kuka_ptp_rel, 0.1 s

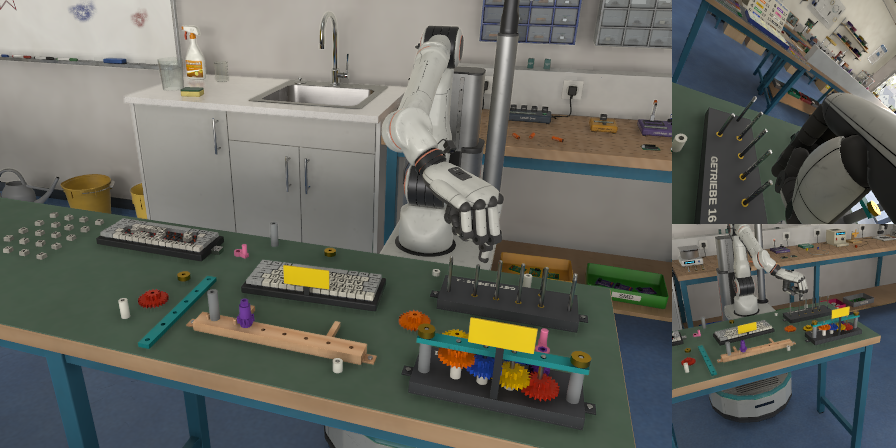R joints -1 -16 127 41 62 -108, 481 182 972, 15 21 -97, 46 85 26, 0, tips 30 62 114, 24 70 178, 9 62 106, -14 57 94, -31 55 85. Torso joints 361. Base. Camera 1560 249 1513, -86 -30 -41, -32 95 0

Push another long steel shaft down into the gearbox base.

PTP_REL {A1 -1.56, A2 -0.23, A3 -0.63, A4 -0.01, A5 -0.98, A6 1.97}
SET_index({index_x 0.0, index_y -1.8, index_z -1.1})
